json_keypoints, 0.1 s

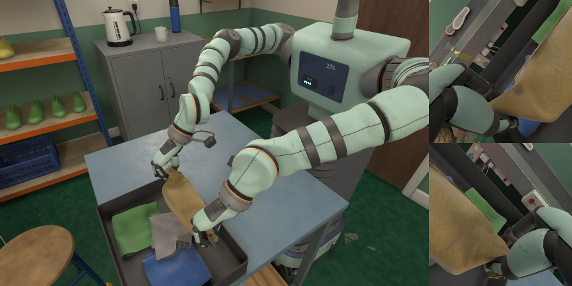R 693 21 113, 0 0 -100, 100 1 0, 0, tips 13 29 105, 18 42 105, 3 40 106. L 690 227 114, 0 0 -100, -100 7 0, 0, tips 13 -29 105, 18 -42 105, 2 -40 107. Base. Camera 822 475 576, -41 -68 -60, -85 52 -1
{"right": {"points": [693.2, 21.3, 233.3, 683.0, 21.1, 113.3, 703.0, 21.2, 113.3], "thumb": [13.3, 28.6, 105.3], "index": [18.0, 41.6, 105.3], "middle": [2.7, 40.1, 105.8]}, "left": {"points": [690.3, 227.2, 233.9, 680.1, 227.5, 113.9, 700.1, 226.1, 113.9], "thumb": [12.8, -29.4, 105.2], "index": [18.5, -41.9, 105.4], "middle": [2.4, -40.5, 106.6]}, "base": [0.0, 0.0, 0.000]}

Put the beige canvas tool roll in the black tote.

{"right": {"points": [693.9, 21.6, 219.1, 684.0, 21.4, 99.1, 704.3, 21.5, 99.2], "thumb": [17.3, 65.5, 85.4], "index": [14.5, 18.5, 92.3], "middle": [4.3, 28.2, 98.4]}, "left": {"points": [690.4, 227.4, 219.1, 680.7, 227.7, 99.1, 700.9, 226.3, 99.2], "thumb": [17.3, -65.1, 86.3], "index": [14.4, -19.4, 92.3], "middle": [5.2, -26.7, 97.9]}}
